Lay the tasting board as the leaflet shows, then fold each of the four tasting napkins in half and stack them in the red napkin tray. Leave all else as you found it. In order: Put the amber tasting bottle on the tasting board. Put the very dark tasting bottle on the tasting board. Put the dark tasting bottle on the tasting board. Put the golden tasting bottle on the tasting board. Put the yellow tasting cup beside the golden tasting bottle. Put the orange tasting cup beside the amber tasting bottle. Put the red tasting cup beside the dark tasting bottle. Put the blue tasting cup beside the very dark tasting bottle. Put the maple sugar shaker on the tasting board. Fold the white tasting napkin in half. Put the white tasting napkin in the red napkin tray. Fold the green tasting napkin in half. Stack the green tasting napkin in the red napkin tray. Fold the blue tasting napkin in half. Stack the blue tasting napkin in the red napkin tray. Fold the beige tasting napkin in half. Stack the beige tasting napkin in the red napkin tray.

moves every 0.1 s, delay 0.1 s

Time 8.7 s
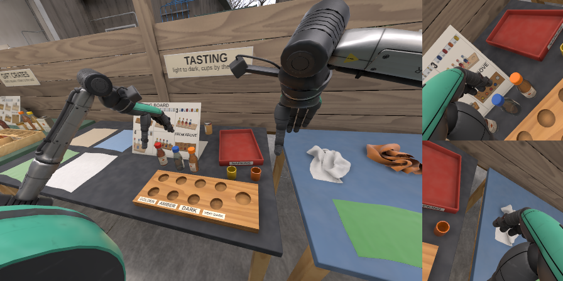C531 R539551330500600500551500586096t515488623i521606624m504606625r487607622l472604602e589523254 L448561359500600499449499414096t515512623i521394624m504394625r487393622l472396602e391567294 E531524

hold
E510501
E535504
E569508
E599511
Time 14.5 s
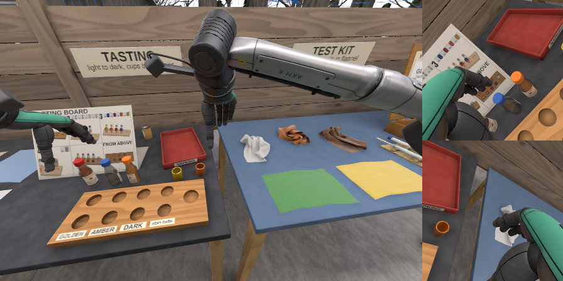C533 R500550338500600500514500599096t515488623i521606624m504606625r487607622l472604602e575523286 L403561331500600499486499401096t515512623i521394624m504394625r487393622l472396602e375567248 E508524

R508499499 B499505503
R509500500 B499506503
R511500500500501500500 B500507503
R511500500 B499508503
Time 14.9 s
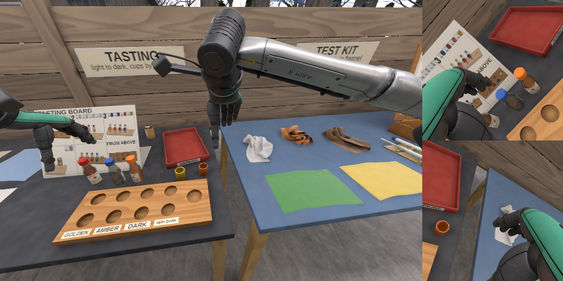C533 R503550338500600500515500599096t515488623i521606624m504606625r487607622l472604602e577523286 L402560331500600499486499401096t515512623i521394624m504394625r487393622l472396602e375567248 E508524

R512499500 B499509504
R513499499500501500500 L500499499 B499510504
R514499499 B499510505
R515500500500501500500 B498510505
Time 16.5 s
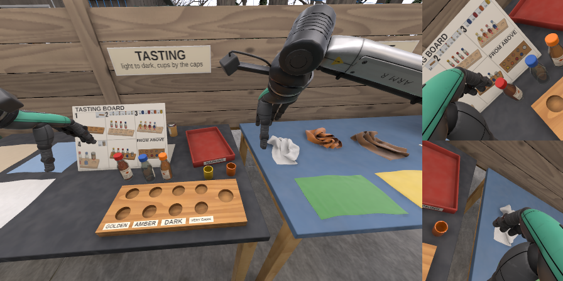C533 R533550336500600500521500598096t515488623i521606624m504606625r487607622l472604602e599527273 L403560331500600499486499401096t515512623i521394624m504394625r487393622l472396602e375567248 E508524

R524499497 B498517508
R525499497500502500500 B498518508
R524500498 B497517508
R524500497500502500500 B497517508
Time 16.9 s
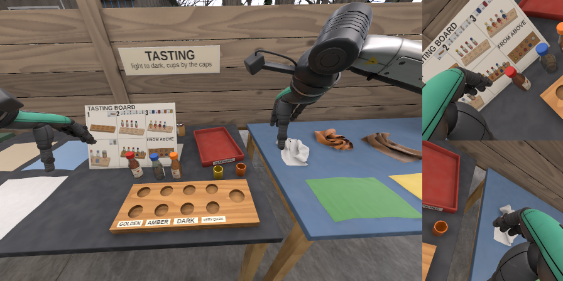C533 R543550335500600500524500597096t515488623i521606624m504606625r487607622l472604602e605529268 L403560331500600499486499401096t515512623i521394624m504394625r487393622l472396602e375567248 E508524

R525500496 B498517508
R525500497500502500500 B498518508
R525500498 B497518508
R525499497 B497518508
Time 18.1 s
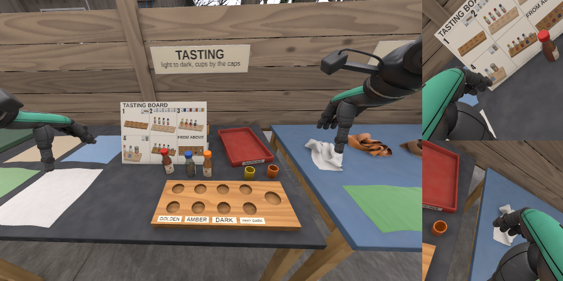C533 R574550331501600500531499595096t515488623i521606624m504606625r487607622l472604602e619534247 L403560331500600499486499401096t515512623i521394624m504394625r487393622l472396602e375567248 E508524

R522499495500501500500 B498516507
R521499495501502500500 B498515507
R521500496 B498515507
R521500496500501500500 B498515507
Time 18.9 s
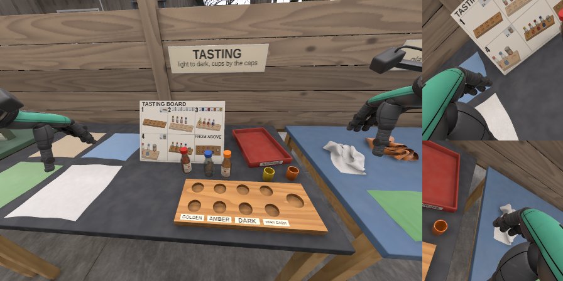C533 R593550327500600499534501594096t515488623i521606624m504606625r487607622l472604602e623536236 L403560331500600499486499401096t515512623i521394624m504394625r487393622l472396602e375567248 E508524

R517499496 B498512506
R516500496500501500500 B498512505
R515500496 B499511505
R514500496500501499500 B499510505
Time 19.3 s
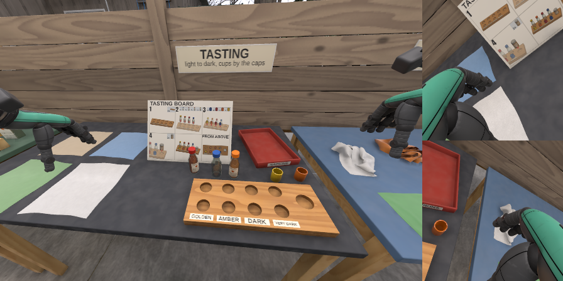C533 R600550325500600500536500593096t515488623i521606624m504606625r487607622l472604602e624536232 L403560331500600499486499401096t515512623i521394624m504394625r487393622l472396602e375567248 E508524

R513500497 B499509504
R513500497500501500500 B498509504
R512499497 B499508504
R510500497500501500500 B499507503
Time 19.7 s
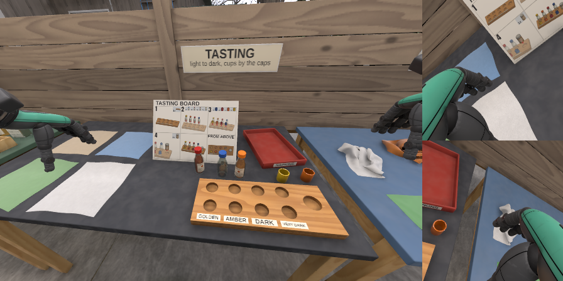C533 R606550324500600500537500593096t515488623i521606624m504606625r487607622l472604602e624537229 L403560331500600499486499401096t515512623i521394624m504394625r487393622l472396602e375567248 E508524

R509500498 B499507503
R508501498 B499506503
R506499498 B499505502
R506499498500501500500 B499504502
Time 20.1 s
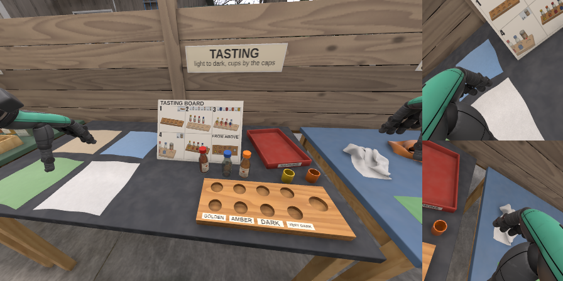C533 R609550323500600500538500592096t515488623i521606624m504606625r487607622l472604602e625537227 L403560331500600499486499401096t515512623i521394624m504394625r487393622l472396602e375567248 E508524

R505500498 B500504502
R504500499
R503500500 B500502500
hold
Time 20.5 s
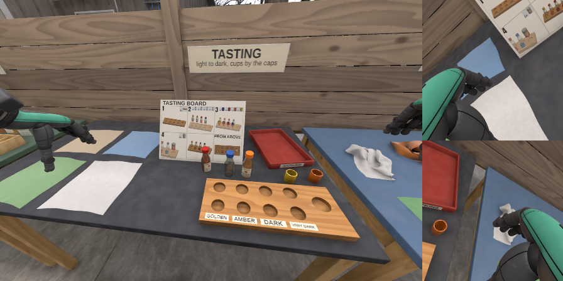C533 R612550322500600500539500592096t515488623i521606624m504606625r487607622l472604602e625537226 L403560331500600499486499401096t515512623i521394624m504394625r487393622l472396602e375567248 E508524

hold
hold
hold
hold
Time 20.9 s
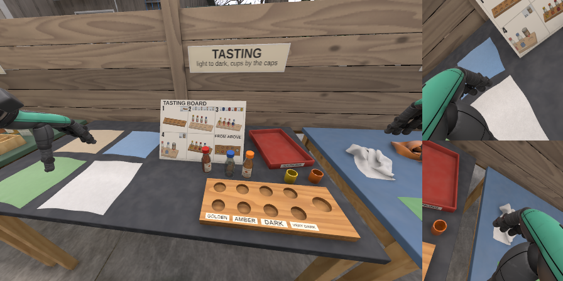C533 R612550322500600500539500592096t515488623i521606624m504606625r487607622l472604602e625537226 L403560331500600499486499401096t515512623i521394624m504394625r487393622l472396602e375567249 E508524

R499502506501501504500
R499503511502501508500
R499505514503501511500
R498505516503502512500
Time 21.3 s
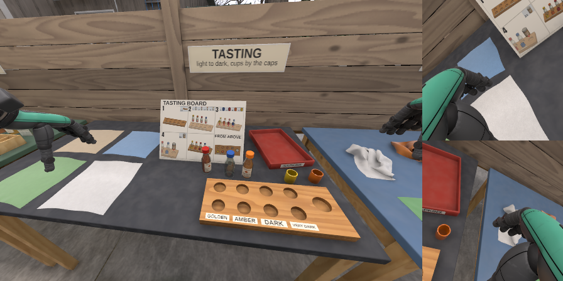C533 R611551325493600502540502592096t515488623i521606624m504606625r487607622l472604602e625537227 L403560331500600499486499401096t515512623i521394624m504394625r487393622l472396602e375567248 E508524

R498506517503502513500
R498506518504502513500
R498507518504502514500
R497507519504502514500
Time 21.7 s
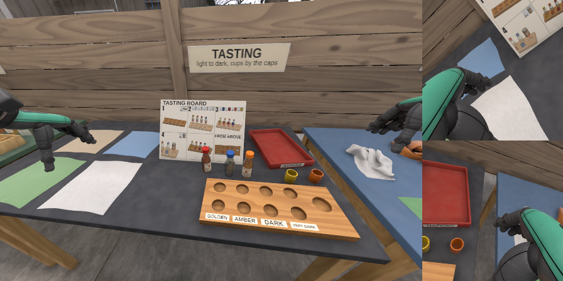C533 R610554333474596507542505591096t515488623i521606624m504606625r487607622l472604602e624538229 L403560331500600499486499401096t515512623i521394624m504394625r487393622l472396602e375567248 E508524

R497507520505502515500
R497508521505502516500
R498509521504502516500
R497509521504503516500
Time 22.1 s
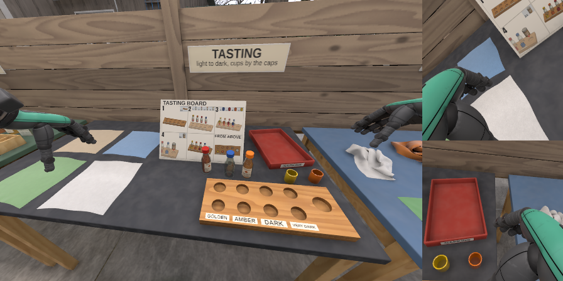C533 R608557342453587513542509590096t515488623i521606624m504606625r487607622l472604602e624540232 L403560331500600499486499401096t515512623i521394624m504394625r487393622l472396602e375567248 E508524

R497509521505503516500
R496508522505502516500
R497508522505502516500
R497509522505503516500
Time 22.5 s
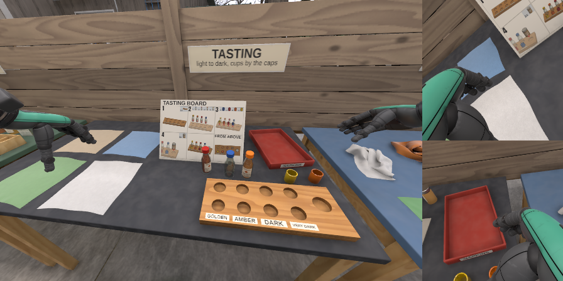C533 R606560352434573520543513590096t515488623i521606624m504606625r487607622l472604602e623542237 L403560331500600499486499401096t515512623i521394624m504394625r487393622l472396602e375567248 E508524

R497510521504503517500
R496510521504503516500
R496509521504503516500
R496509521504502516500e493510514
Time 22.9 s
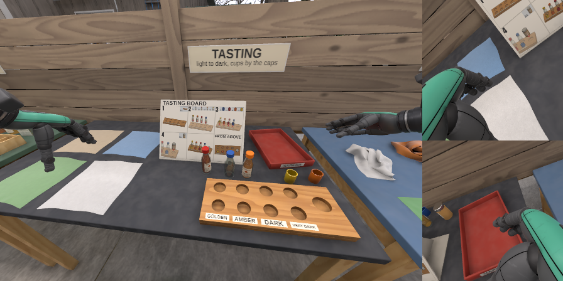C533 R604564361420554527542518589096t515488623i521606624m504606625r487607622l472604602e621547242 L403560331500600499486499401096t515512623i521394624m504394625r487393622l472396602e375567248 E508524

R496509520504502515500e493510515
R497509520504503514500e492512515
R496509519504503514500e491514515
R496508518504502514500
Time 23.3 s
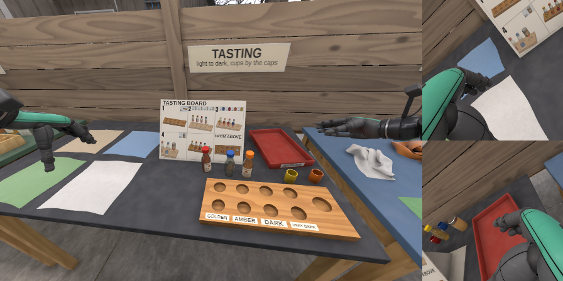C533 R602567370411533532540522589096t515488623i521606624m504606625r487607622l472604602e618551249 L403560331500600499486499401096t515512623i521394624m504394625r487393622l472396602e375567248 E508524

R497508517504502513500
R497508516503502512500
R497507515503502511500
R496506513503502510500
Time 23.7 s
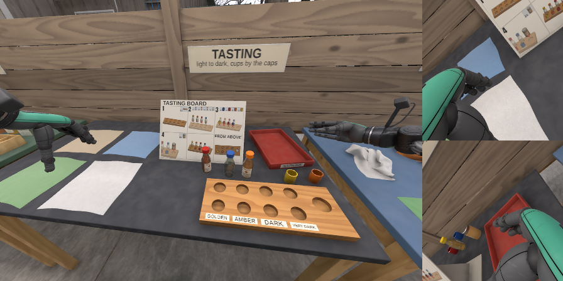C533 R600570378408515535538525589096t515488623i521606624m504606625r487607622l472604602e613558257 L403560331500600499486499401096t515512623i521394624m504394625r487393622l472396602e375567248 E508524

R498504508501502506500
R500501503500501502500
R500499500
R500499499
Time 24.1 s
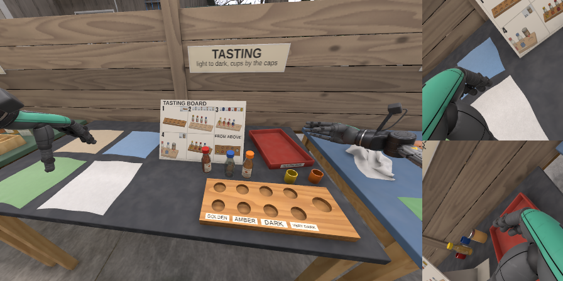C533 R600571381407507537538526589096t515488623i521606624m504606625r487607622l472604602e610561260 L403560331500600499486499401096t515512623i521394624m504394625r487393622l472396602e375567248 E508524

E499502
E497518
E492547
E486582
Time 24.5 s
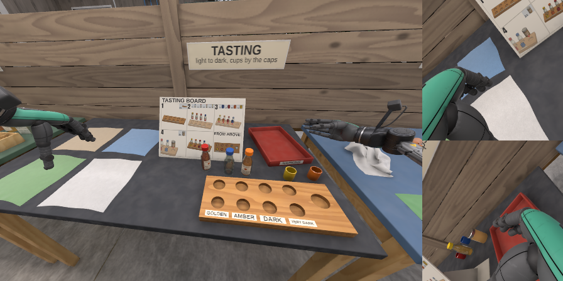C535 R599570381407507537537526589096t515488623i521606624m504606625r487607622l472604602e610560261 L402560330500600499487499401096t515512623i521394624m504394625r487393622l472396602e375566248 E508526

E480610
E477624
E478621
E482600
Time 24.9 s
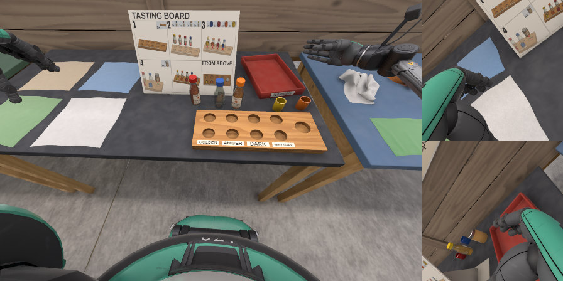C561 R587563393405507529530526592096t515488623i521606624m504606625r487607622l472604602e607553274 L394552326500600499494499400096t515512623i521394624m504394625r487393622l472396602e374559242 E503552

E488566
hold
hold
hold
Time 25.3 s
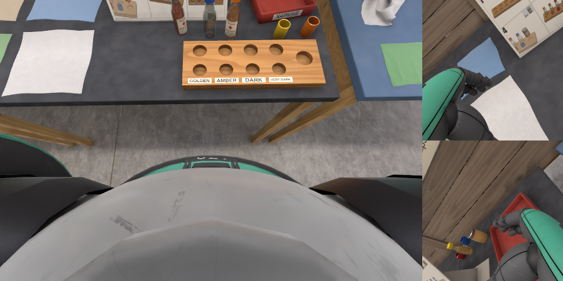C577 R578559401403507524525526593096t515488623i521606624m504606625r487607622l472604602e605549283 L390549325500600499499499400096t515512623i521394624m504394625r487393622l472396602e373555239 E500568

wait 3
E500499
E500485
E500458
E500426
